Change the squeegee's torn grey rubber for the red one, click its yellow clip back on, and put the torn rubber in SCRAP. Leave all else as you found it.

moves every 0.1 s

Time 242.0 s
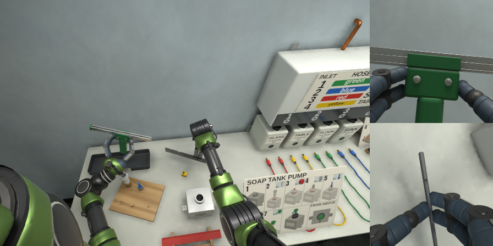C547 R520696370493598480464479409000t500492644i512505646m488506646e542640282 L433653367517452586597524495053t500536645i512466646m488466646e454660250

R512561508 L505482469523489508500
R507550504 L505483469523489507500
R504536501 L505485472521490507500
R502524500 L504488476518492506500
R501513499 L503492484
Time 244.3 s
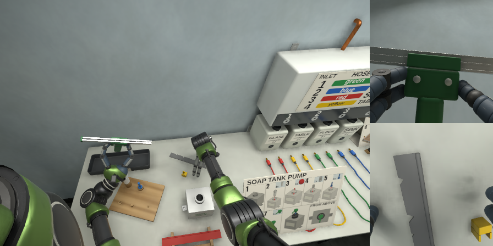C547 R522713372493598483463482409120t500430646i512568647m488568647e542640283 L434646354511428569593532518053t500536645i512466646m488466646e458659243

R497469489502499500500t500511500i500489500m500489500 L505494488514493505500
R492461477502497500500t500510500i500489500m500490500 L506492485518492506500
R486458464503494500500t500510500i500489500m500489500 L507490483520491507500
R480459453504492500500t500510500i500489500m500489500 L507489483521490507500
R475464446504491499500t500510500i500496500m500490500 L507488483522490507500
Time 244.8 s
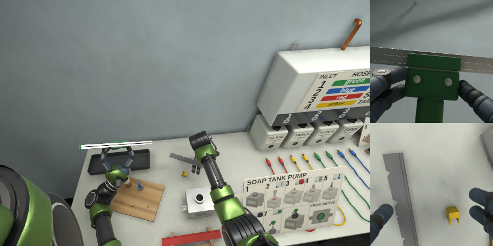C547 R519700364494599487467485407086t500447646i512550647m488551647e543647272 L436643349511416553588533535053t500536645i512466646m488466646e458659243

R470468442505490499500t500503500i500495500m500496500 L507488483522490507500
R466475440505489499500t500503500i500496500m500496500 L507487483522490507500
R464481439505489499500i500498500m500499500 L506486483522490507500
R463488438505489499500t500509499i500494500m500493499 L507486483522490507500
R464494437505489499500t500501500i500499500m500499500 L506486483522490507500
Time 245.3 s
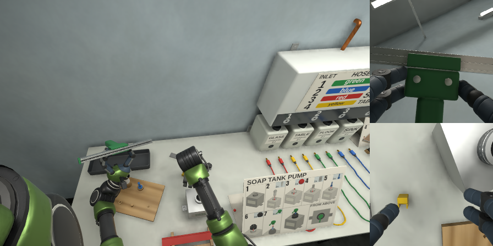C547 R506690342497600494480493402073t500454646i512545647m488544647e544655254 L439638343514405528578528556053t500536645i512466646m488466646e456659245

R466501436505489500500t500509499i500491499m500492499 L507486483522490507500
R469506434505489500500t500498500i500501500m500502500 L507486483522490507500
R474512433505489500500 L507486483522490507500
R480516432505489499500 L506487483521490507500
R488520432505489499500 L506488483521490508500
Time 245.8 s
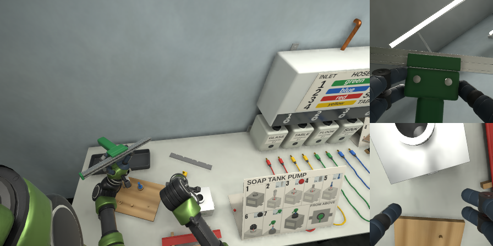C547 R494693317499600501495501400070t500456646i512543647m488543647e550659237 L441633336521402502568516572053t500536645i512466646m488466646e454659248

R495522432505489500500 L506488482522490508500
R505524432505489500500 L507489483522489507500
R512524434505490500500 L507490483522490507500
R517522442504492500500 L506491485519491506500
R518518452503493500500 L505493487516493505500
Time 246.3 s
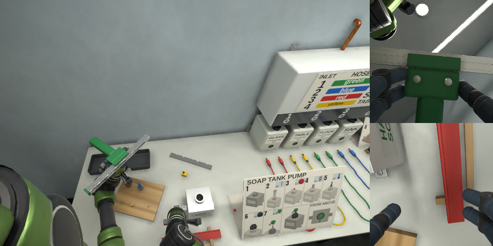C547 R495702292499600508509508401071t500455646i512544647m488544647e567659221 L444630329532408478556499583053t500536645i512466646m488466646e452660252

R513512469 L503495491510495504500
L502497494506497502500
R503502493
hold
L500499499
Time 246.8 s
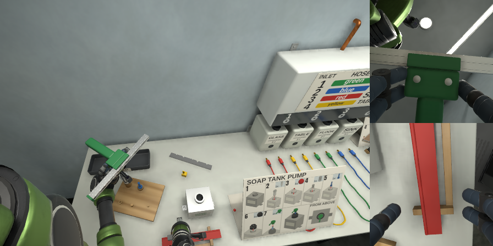C547 R498705284499600509513509401071t500455646i512544647m488544647e575658218 L444629327535411471552493585053t500536645i512466646m488466646e452660253

hold
hold
hold
R500500499
R499501499 L500500498
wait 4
R501504501t500505493i500495493m500495493
